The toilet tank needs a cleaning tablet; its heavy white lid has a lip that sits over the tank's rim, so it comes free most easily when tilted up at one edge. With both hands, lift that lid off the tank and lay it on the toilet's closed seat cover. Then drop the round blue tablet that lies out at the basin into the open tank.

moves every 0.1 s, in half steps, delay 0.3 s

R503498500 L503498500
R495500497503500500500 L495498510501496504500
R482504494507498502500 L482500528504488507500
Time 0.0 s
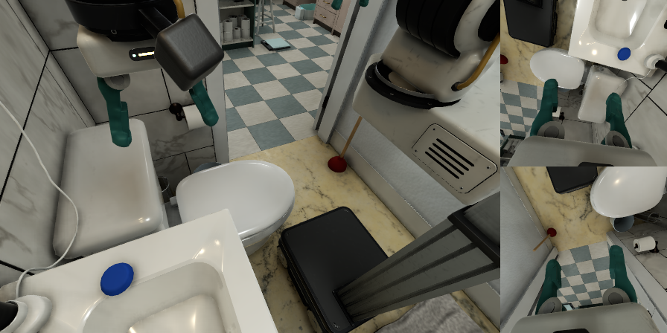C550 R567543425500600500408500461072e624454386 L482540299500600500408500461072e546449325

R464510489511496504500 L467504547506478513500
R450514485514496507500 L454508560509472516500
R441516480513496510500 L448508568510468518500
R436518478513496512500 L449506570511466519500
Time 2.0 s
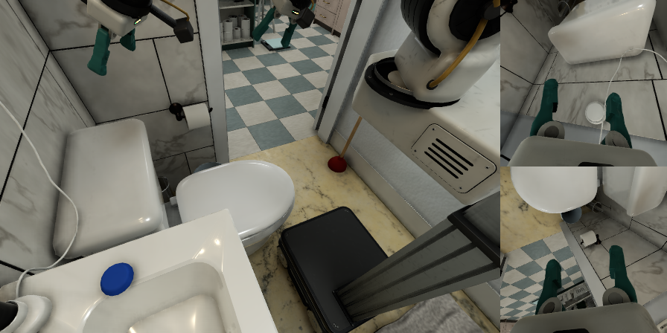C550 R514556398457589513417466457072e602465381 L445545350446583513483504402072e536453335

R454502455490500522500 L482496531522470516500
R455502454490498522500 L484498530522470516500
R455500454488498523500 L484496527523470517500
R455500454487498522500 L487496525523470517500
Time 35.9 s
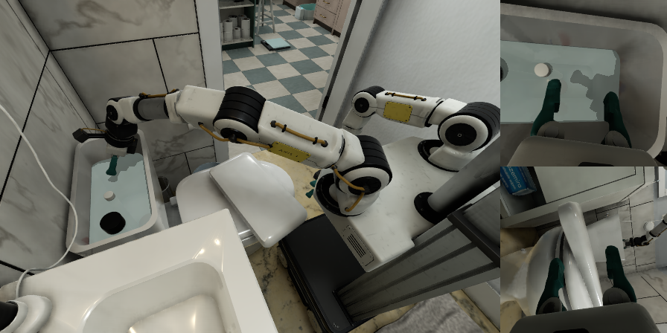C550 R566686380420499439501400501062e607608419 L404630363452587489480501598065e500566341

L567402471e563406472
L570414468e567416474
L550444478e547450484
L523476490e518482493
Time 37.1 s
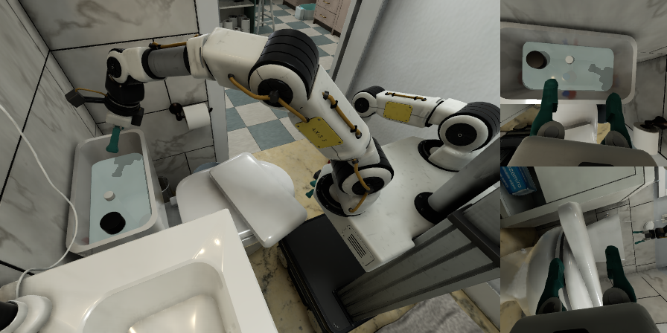C550 R566686380420499439501400501062e607608419 L420600358452587490480501598072e516541334

hold
hold
hold
hold
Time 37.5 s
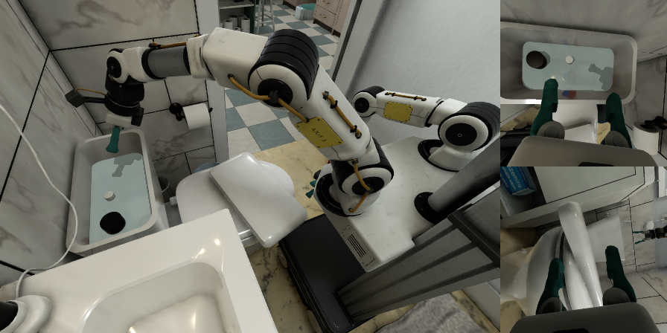C550 R566686380420499439501400501062e607608419 L420600358452587490480501598072e516541334

hold
hold
hold
hold
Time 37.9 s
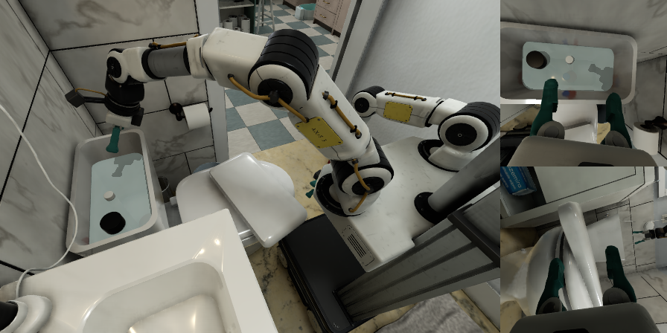C550 R566686380420499439501400501062e607608419 L420600358452587490480501598072e516541334

hold
hold
hold
hold
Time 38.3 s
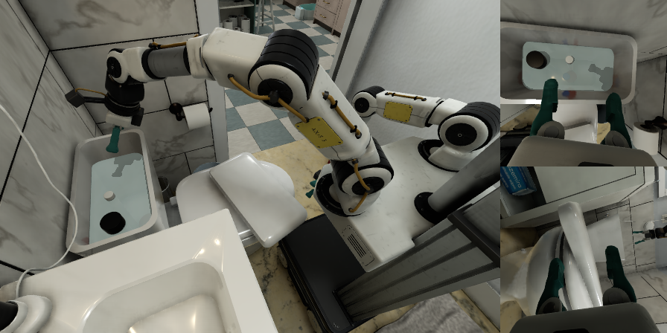C550 R566686380420499439501400501062e607608419 L420600358452587490480501598072e516541334

done
